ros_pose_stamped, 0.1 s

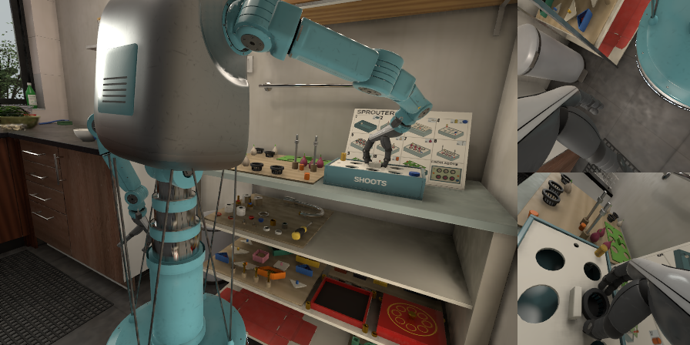R 573 -392 839, 2 -1 -100, 40 92 0, 54, tips 15 12 124, 24 81 125, 7 81 125. L 28 340 444, -54 17 -83, -84 -1 54, 96, tips 15 12 123, 21 -106 124, 4 -106 125. Base. Camera -438 -659 1007, 76 61 -23, 63 -78 4
right_pose: {position: {x: 0.5731, y: -0.3925, z: 0.8394}, orientation: {x: 0.203, y: 0.979, z: -0.002, w: 0.010}}
right_gripper: {position: 0.0545}
right_thumb: {thumb_x: 0.0150, thumb_y: 0.0119, thumb_z: 0.1244}
right_index: {index_x: 0.0243, index_y: 0.0813, index_z: 0.1250}
right_middle: {middle_x: 0.0065, middle_y: 0.0814, middle_z: 0.1251}
left_pose: {position: {x: 0.0280, y: 0.3402, z: 0.4435}, orientation: {x: 0.663, y: -0.689, z: -0.258, w: 0.142}}
left_gripper: {position: 0.0960}
left_thumb: {thumb_x: 0.0152, thumb_y: 0.0120, thumb_z: 0.1231}
left_index: {index_x: 0.0212, index_y: -0.1057, index_z: 0.1242}
left_middle: {middle_x: 0.0041, middle_y: -0.1062, middle_z: 0.1253}
base: {forward: 0.0000, left: 0.0000, turn_left: 0.000}

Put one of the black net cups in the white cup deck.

right_pose: {position: {x: 0.5731, y: -0.3925, z: 0.8434}, orientation: {x: 0.203, y: 0.979, z: -0.002, w: 0.010}}
right_gripper: {position: 0.0583}
right_thumb: {thumb_x: 0.0150, thumb_y: 0.0089, thumb_z: 0.1244}
right_index: {index_x: 0.0243, index_y: 0.0829, index_z: 0.1251}
right_middle: {middle_x: 0.0065, middle_y: 0.0816, middle_z: 0.1251}
left_pose: {position: {x: 0.0279, y: 0.3403, z: 0.4436}, orientation: {x: 0.662, y: -0.689, z: -0.258, w: 0.142}}
base: {forward: 0.0002, left: -0.0001, turn_left: 0.000}
